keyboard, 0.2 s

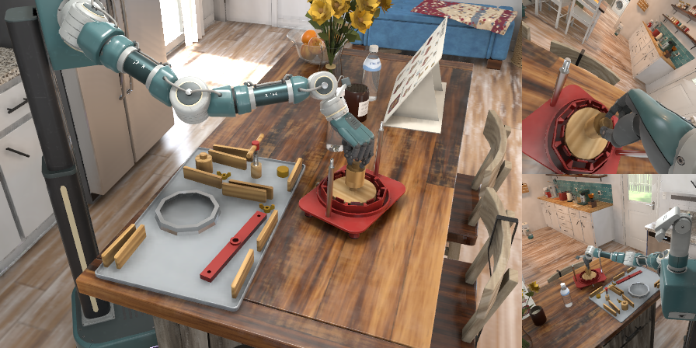R 235 757 1170, 0 100 0, 82 0 -57, 7, tips 15 32 124, 15 63 125, 7 45 62, -10 42 56, -22 41 51. Base. Camera 904, -1 56 83, 100 2 0

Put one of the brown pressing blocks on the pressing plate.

> f2 x7
